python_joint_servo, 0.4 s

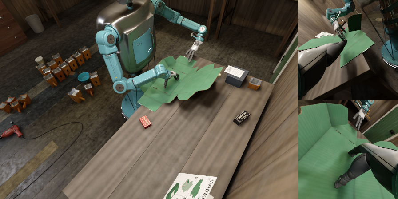R joints 25 17 -40 110 44 -78 -30, 379 -19 817, 1 0 -100, 22 98 1, 96, tips 15 -13 123, 21 106 124, 4 106 125. L joints 5 51 -6 91 101 -76 -86, 370 326 806, 4 -23 -97, -14 96 -23, 29, tips 55 -104 74, 27 -144 97, 4 -151 105. Torso joints 311. Base. Camera 876 -799 1804, -43 45 -79, 79 60 -9
right.servo_j([0.429, 0.295, -0.694, 1.912, 0.767, -1.363, -0.522])
right.gripper.move(0.096)
right.move_thumb(0.015, -0.013, 0.123)
right.move_index(0.021, 0.106, 0.124)
right.move_middle(0.004, 0.106, 0.125)
left.servo_j([0.096, 0.891, -0.105, 1.592, 1.763, -1.331, -1.497])
left.gripper.move(0.029)
left.move_thumb(0.055, -0.104, 0.074)
left.move_index(0.027, -0.144, 0.097)
left.move_middle(0.004, -0.151, 0.105)
torso.move(0.311)
base.move(0.000, 0.000, 0.000)

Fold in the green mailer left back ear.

right.servo_j([0.436, 0.292, -0.704, 1.895, 0.756, -1.382, -0.515])
right.move_thumb(0.016, -0.012, 0.123)
right.move_middle(0.004, 0.098, 0.127)
left.servo_j([0.541, 0.726, -0.308, 1.131, 1.654, -1.474, -1.627])
left.gripper.move(0.028)
left.move_thumb(0.056, -0.104, 0.074)
left.move_index(0.027, -0.144, 0.096)
left.move_middle(0.005, -0.154, 0.101)
